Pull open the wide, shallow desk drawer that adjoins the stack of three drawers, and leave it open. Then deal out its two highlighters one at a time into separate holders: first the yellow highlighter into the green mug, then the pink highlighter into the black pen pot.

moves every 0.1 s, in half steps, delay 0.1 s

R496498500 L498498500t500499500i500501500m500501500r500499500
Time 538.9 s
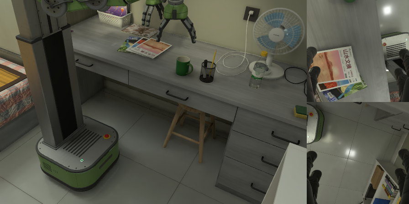C537 R527619525511599507598491480126t518426647i518574647m482574647r482426647e447580530 L506647643508599490431499428126t518574647i518426647m482426647r482574647e434616628

R497498492 L504494496502504498500t500494500i500506500m500506500r500494500
R496498481498502498500 L517486494507508495500t500488500i500512500m500512500r500488500
R495498461496506498500 L538478484515520494500t500489500i500512500m500512500r500488500
R493498441496508498500 L558470473523532491500t500491500i500511500m500511500r500489500
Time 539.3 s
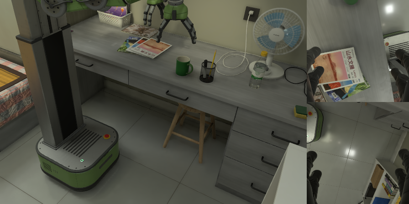C537 R527619524511599507597490480126t518426647i518574647m482574647r482426647e447580530 L508645643509599492429501430119t518568647i518432647m482432647r482568647e435615628

R491498420494510497500 L563472457531542492500t500494500i500511500m500511500r500489500
R487498402491512495500 L559484443535550496500t500495500i500511500m500511500r500489500
R483498391491512495500 L544498435536556500500t500495500i500511500m500511500r500489500
R479498389490514497500 L524514432536558504500t500493500i500511500m500511500r500489500
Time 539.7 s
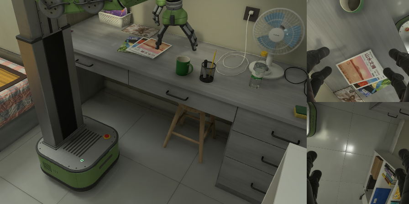C537 R526619504514599500595486472126t518426647i518574647m482574647r482426647e446581523 L523641633514598513409518462093t518557647i518448647m482448647r482552647e444614626

R475496388488514497500 L507526436536560506500t500492500i500511500m500511500r500489500
R469494390488514497500e485498458 L495532443535560508500t500492500i500512500m500512500r500488500
R465494391488514497500e485498458 L484532448535558510500t500491500i500512500m500512500r500488500
R462494393488514497500e485502460 L480530451535558510500t500491500i500512500m500512500r500488500
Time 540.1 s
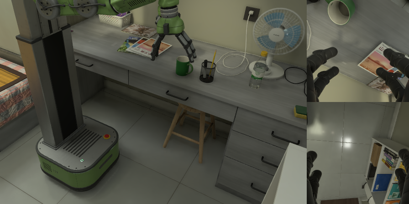C537 R522619482516598492592482465126t518426647i518574647m482574647r482426647e443582514 L526646622518594530402517505073t518549647i518459647m482459647r482541647e444615621

R458496394490514497500e485504460 L477528453535560510500t500491500i500512500m500512500r500488500
R456494396490514497500e483502460 L479524455533560510500t500490500i500512500m500512500r500488500
R450494397488514499500e482502462 L481520457533560508500t500488500i500506500m500506500r500494500
R445494399488514499500e478500463 L481516459531560508500t500488500i500505500m500505500r500495500
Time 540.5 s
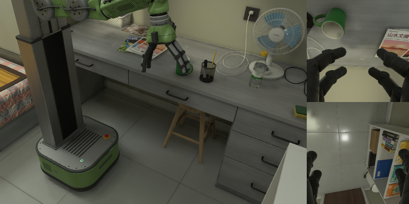C537 R512618456517597482587477456126t518426647i518574647m482574647r482426647e439582505 L521652610529584545416500555045t518536647i518475647m482475647r482525647e438617619

R443492403488514499500 L483512460531560508500t500491500i500502500m500502500r500498500
R439492404488514499500 L485510458531562508500t500493498i500514496m500514496r500486496
R434494408488514501500 L487508456533562508500t500497500i500501500m500501500r500499500
R432492409488514501500 L487506454534560506500t500494498i500507498m500507498r500493498
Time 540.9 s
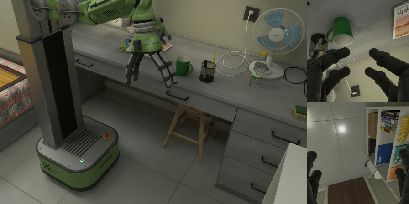C537 R499616434515595473582472449126t518426647i518574647m482574647r482426647e434583497 L519655601547575547450478584025t518524646i518483645m482483645r482517645e432619621

R432492411490514501500 L489506454534560506500t500499500i500494501m500494501r500506501
R427492415490514501500 L489504454534560504500t500499500
R423490420488514501500 L489504454534560504500t500501501i500495501m500495501r500505501
R422488424488512503500 L489502454534560504500
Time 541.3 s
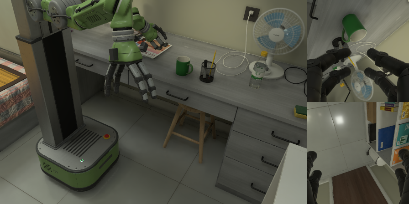C537 R484615414511593464576469443126t518426647i518574647m482574647r482426647e428584489 L517656590564565541492453588026t518522646i518480646m482480646r482520646e428620624

R429490433490512503500 L491502457534558504500
R440492445492510501500 L491502459532554504500
R454494462494508501500 L492502467526544503500
R469494476 L497500477518530502500
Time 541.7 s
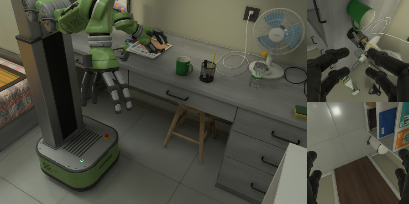C537 R470614399507590458572466439126t518426647i518574647m482574647r482426647e422585484 L515656580576559527527433569027t518522646i518478646m482478646r482521646e425621628

R483496490496502502500 L499500490510518501500
R494496499498502500500 L498500498
hold
hold
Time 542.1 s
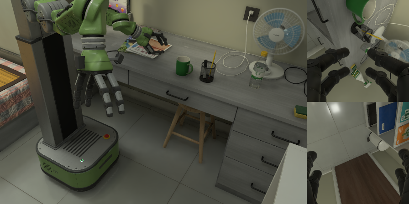C537 R467613397506590456571465438126t518426647i518574647m482574647r482426647e420585482 L515656577579558522535429561027t518522646i518478646m482478646r482521646e425621629

hold
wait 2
R497496506 L499498506
hold
hold
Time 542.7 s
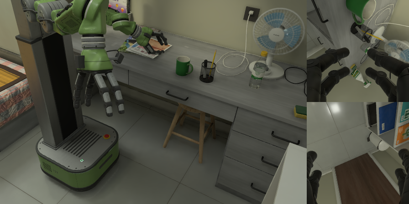C537 R466613397506590456571465438126t518426647i518574647m482574647r482426647e420585482 L515656577579558522535429561027t518522646i518478646m482478646r482521646e424621629

hold
R500498504
R500504504 L498504502
R500512502 L498514502
R500516502 L500518502
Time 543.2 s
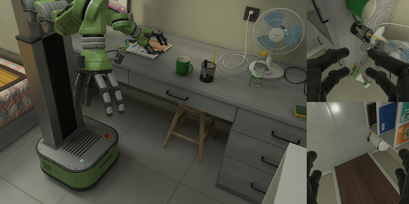C537 R466613397506590456571465438126t518426647i518574647m482574647r482426647e420585483 L515656578579558522535429561027t518522646i518478646m482478646r482521646e424621629

L500510502
R498502504
hold
hold
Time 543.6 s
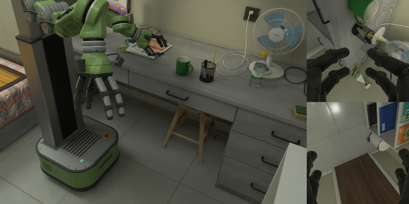C537 R466616397506590456571465438126t518426647i518574647m482574647r482426647e420587483 L515659578579558522535429561027t518522646i518478646m482478646r482521646e424621629

hold
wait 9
R500504504e502506498 L500506502e500506498
R500514504e502514498 L500516502e500516498
R498524502e502524498 L500524502e500528498
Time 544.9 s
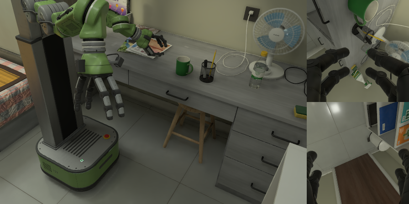C537 R466616397506590456571465438126t518426647i518574647m482574647r482426647e420587483 L515660578579558522535429561027t518522646i518478646m482478646r482521646e424622629

R498530502e500534498 L498532502e500536498
R500540504e502542500 L498542504e500542500
R500548504e500546500 L500550504e500546498
R500552504e500548500 L500554502e500548498
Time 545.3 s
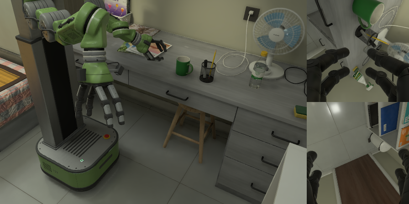C537 R466624397506590456571465438126t518426647i518574647m482574647r482426647e420595483 L515667578579558522535429561027t518522646i518478646m482478646r482521646e424629629

R498548502e500548500 L500550502e502546498
R498542502e502544498 L498544502e500544498
R498540504e502544500 L498544504e500546498
R500540504e502544500 L500544504e500546498
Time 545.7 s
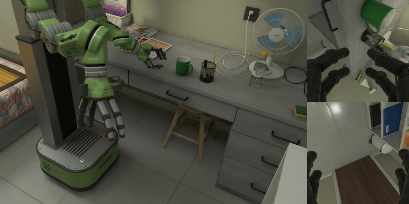C537 R466634397506590456571465438126t518426647i518574647m482574647r482426647e420605483 L515677578579558522535429561027t518522646i518478646m482478646r482521646e424639629

R500542504e502542498 L500542502e500544498
R500538502e502540498 L500538502e502542498
R500538502e502540498 L500540502e500542498
R498540502e500542500 L498542502e500544498
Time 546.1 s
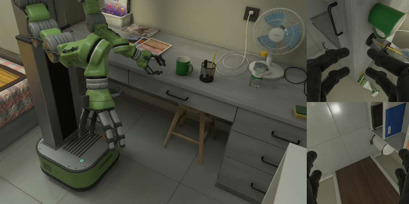C537 R466645397506590456571465438126t518426647i518574647m482574647r482426647e420615483 L515688578579558522535429561027t518522646i518478646m482478646r482521646e424649629

R498542504e500542500 L498544502e500544498
R498538504e502540500 L500540502e500542498
R500536502e502540498 L500538502e500540498
R500538502e502540498 L500540502e500542498
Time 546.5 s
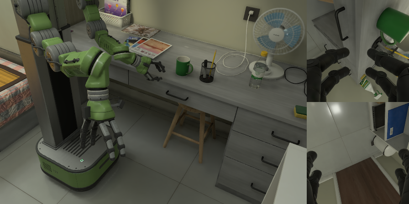C537 R466654397506590456571465438126t518426647i518574647m482574647r482426647e419624483 L515697578579558522535429561027t518522646i518478646m482478646r482521646e424658629

R500538504e502540500 L500540502e500542498
R500538504e500540500 L500540502e500542498
R500540504e500540500 L498540502e500542498
R498538502e500540498 L498538502e500540500
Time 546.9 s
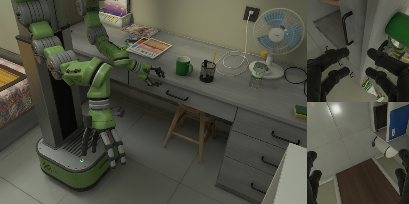C537 R466662397506590456571465438126t518426647i518574647m482574647r482426647e420633483 L515705578579558522535429561027t518522646i518478646m482478646r482521646e424667629

R498536502e502538498 L500536502e500538498
R498534502e502538498 L500538502e500538498
R500532502e502536498 L500534502e500538498
R500526502e502532498 L500528502e500538500
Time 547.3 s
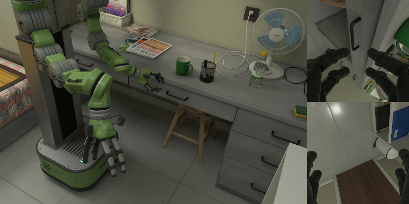C537 R466671397506590456571465438126t518426647i518574647m482574647r482426647e420642483 L515714578579558522535429561027t518522646i518478646m482478646r482521646e424676629

R500518504e502522498 L500518502e500528500
L498508502
L498502502
hold
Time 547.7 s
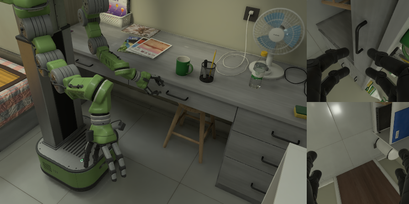C537 R466676397506590456571465438126t518426647i518574647m482574647r482426647e420647483 L515719578579558522535429561027t518522646i518478646m482478646r482521646e424681629

hold
hold
L507506505
L517514508
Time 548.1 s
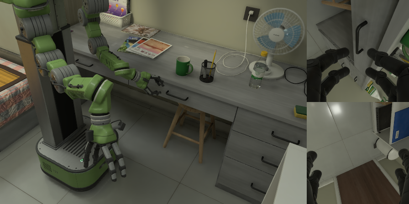C537 R466676397506590456571465438126t518426647i518574647m482574647r482426647e420647483 L515719578579558522535429561027t518522646i518478646m482478646r482521646e424681629

L529526511
L539534515
L546540518
L550542518
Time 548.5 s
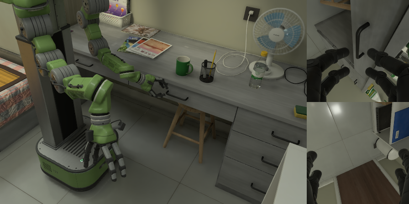C537 R466676397506590456571465438126t518426647i518574647m482574647r482426647e420647483 L522725580578558522535429561027t518522646i518478646m482478646r482521646e425683627

L546540518
L541536515t500497500i500502500m500502500r500498500
L533528512t500496499i500505499m500505499r500495499
L527520509t500489497i500516495m500516495r500484495
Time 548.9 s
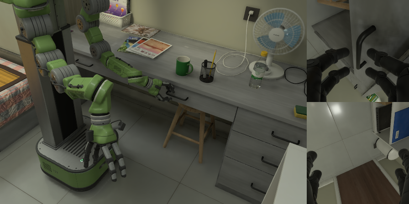C537 R466676397506590456571465438126t518426647i518574647m482574647r482426647e420647483 L532734583578558522535429561025t518521646i518479646m482479646r482521646e429686624

L517514508500502500500t500497500i500503500m500503500r500497500
L509508505t500498501i500502501m500502501r500498501
Lt500499502i500499503m500499503r500501503
Li500502501m500502501r500498501
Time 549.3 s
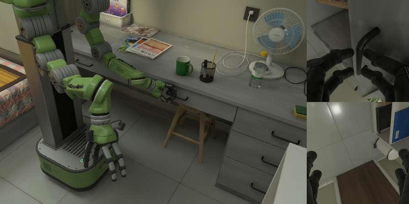C537 R466676397506590456571465438126t518426647i518574647m482574647r482426647e420647483 L536736584579558521536429561014t518515646i518486646m482486646r482514646e430687622

Lt500496500i500504500m500504500r500496500
Lt500495500i500505500m500505500r500495500
Lt500495500
Lt500495500i500504500m500504500r500496500
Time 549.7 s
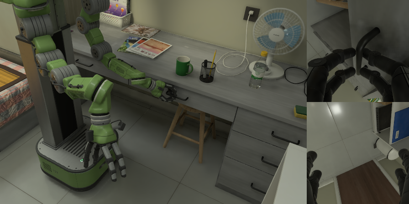C537 R466676397506590456571465438126t518426647i518574647m482574647r482426647e420647483 L536736584579558521536429561005t518511647i518490646m482490646r482510646e430687622

Lt500501500i500505500m500505500r500495500
Li500505500m500505500r500495500
L500500500t500489495i500512494m500512494r500487494
Lt500480490i500522486m500522486r500477486
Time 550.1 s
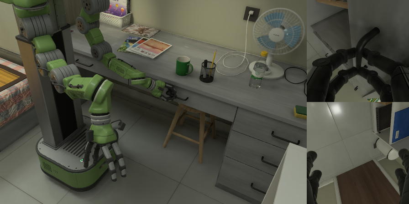C537 R466676397506590456571465438126t518426647i518574647m482574647r482426647e420647483 L536736584579558521536429561002t518511647i518493647m482493647r482508647e430687622

Lt500476487i500528481m500527481r500470480
Lt500476486i500530479m500529480r500467478
L493500491t500475484i500533476m500532477r500465475
L486500480t500474483i500534474m500533475r500463473
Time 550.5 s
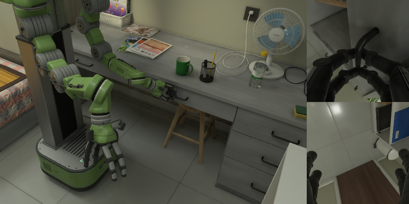C537 R467676397506590456571465438126t518426647i518574647m482574647r482426647e420647483 L536736584579558521535429561000t519506646i518496645m482496645r482507646e430687622

L474500461m500533476
R498500500 L464500443
L454498426
L448498413
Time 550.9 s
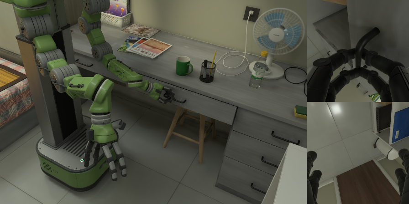C537 R467676397506590456571465438126t518426647i518574647m482574647r482426647e420647483 L532736576579557521535429561000t519506646i518496645m482498643r482507646e431687621

L443498407
L441498402
L439498402
L439498402
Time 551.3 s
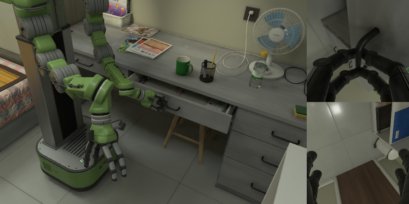C537 R467676397506590456571465438126t518426647i518574647m482574647r482426647e420647483 L521736557579557521535429561000t519506646i518496645m482498643r482507646e434687612

L441498402
R496498500 L439498402
L439498402
L439498402
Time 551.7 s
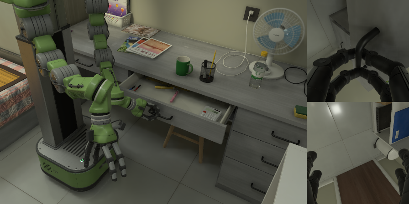C537 R467676397506590456571465438126t518426647i518574647m482574647r482426647e420647483 L510736538579557521535429561000t519506646i518496645m482498643r482507646e436685598

R498500502 L439498404
L440496408
L447496419
L454496432
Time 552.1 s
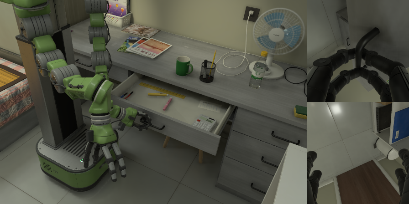C537 R466676397506590456571465438126t518426647i518574647m482574647r482426647e420647483 L499736519579557521535428561000t519506646i518496645m482498643r482507646e436679580

L464496449
L474496467t499478487i500529481m500525483r500468480
L485496488t500491496i500512494m500511495r500487494
L494496501t500501500i500499500m500500501r500500501
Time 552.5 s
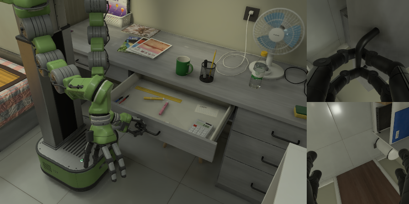C537 R466676397506590456571465438126t518426647i518574647m482574647r482426647e420647483 L494736510579557521535429561000t519506646i518496645m482498643r482507646e434674569

L495496505t500501500m500499500r500501500
Lt500502500i500499500m500498500r500501500
Lt500502499i500499499m500497499r500501498
R500496504 Lt500505499i500495499m500495500r500504499
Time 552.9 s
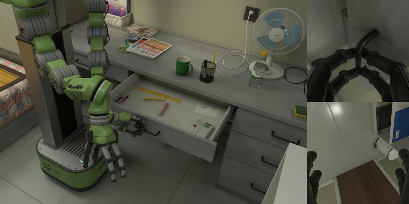C537 R466676397506590456571465438126t518426647i518574647m482574647r482426647e419647483 L493736510579558521536429561000t519509646i518493646m482496644r482510647e434674569

Lt500511500i500486500m500487502r500509500
R500498502 L500498502t499511501i500483500m500485503r500511501
Li500489501m500487503
hold
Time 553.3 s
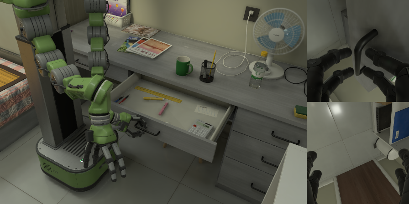C537 R466676397506590456571465438126t518426647i518574647m482574647r482426647e420647483 L493736510579558521536429561024t519520646i518480646m482484645r482519647e434674569

Lt500501500i500500501
L494494501t500503500i500499500m500496500r500503499
L488488499
L476476497496500502500
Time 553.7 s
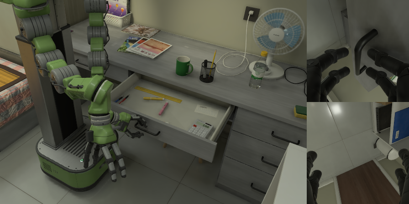C537 R466676397506590456571465438126t518426647i518574647m482574647r482426647e420647483 L493736510579558521536429561029t518523647i518477647m482478647r482523647e434674569

R500498504 L466464498492500501500i500499500r500501500
L465450508484498502500
L470436519473496503500
L479434540467494506500
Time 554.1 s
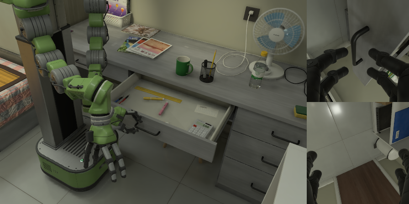C537 R466676397506590456571465438126t518426647i518574647m482574647r482426647e420647483 L486727510577561516536436568032t518524647i518476646m482476646r482524646e431675574

L491434563465492510500
L504444583466490514500
L513458594470486515500
L518476605472482517500
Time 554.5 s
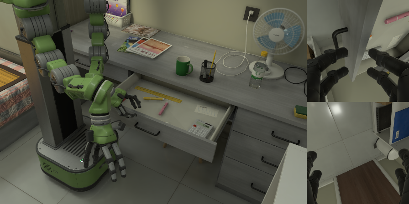C537 R466676397506590456571465438126t518426647i518574647m482574647r482426647e420647483 L484714524571570503537459583032t518524647i518476646m482476646r482524646e430679595

L521492609476480517500
L521508611482480518500
L521518611484480518500
L519524609486480516500
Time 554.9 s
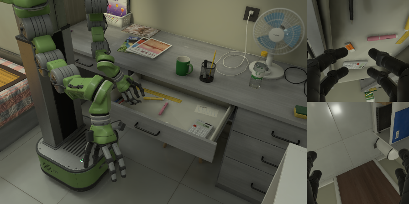C537 R466676397506590456571465438126t518426647i518574647m482574647r482426647e420647483 L488713544562579499531477592032t518524647i518476646m482476646r482524646e429683617

L518530607488480515500
L516534607488478515500
Re502502500 L516538605490478515500e455498553
L515542598490480513500e453496539
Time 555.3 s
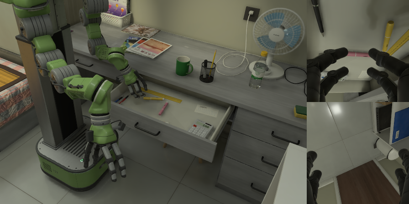C537 R466676397506590456571465438126t518426647i518574647m482574647r482426647e420647483 L492720569551586498517492598032t518524647i518476646m482476646r482524646e422685633

L514542588490480513500e453500525
L512536568493484511500
L509528545495488507500
L503516525
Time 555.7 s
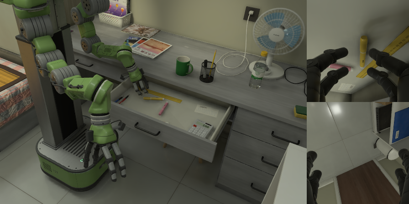C537 R466676397506590456571465438126t518426647i518574647m482574647r482426647e420647483 L495729586542591498504500600032t518524647i518476646m482476646r482524646e413685639

hold
hold
L506508501
L512518501500498500500
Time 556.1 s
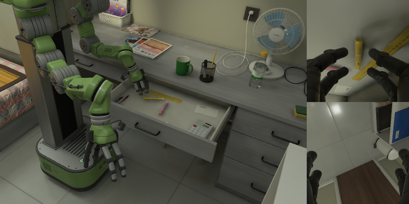C537 R466676397506590456571465438126t518426647i518574647m482574647r482426647e420647483 L495731588542591499503500600032t518524647i518476646m482476646r482524646e411685639

L520528500
L522538501t500497500i500502500m500502500r500498500
L520536500500500498500t500496499i500505499m500505499r500495499
L516530502t500490497i500515496m500515496r500485496
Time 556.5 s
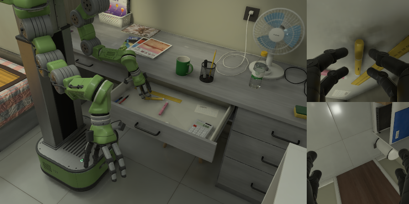C537 R466676397506590456571465438126t518426647i518574647m482574647r482426647e420647483 L499738588542591499502500600030t518523647i518477646m482477646r482523646e413687637

L510520501t500496500i500503500m500504500r500497500
L504512500t500498501i500502501m500502501r500498501
Lt500499502i500500502m500500502r500500502
L500502502t500497501i500503501m500503501
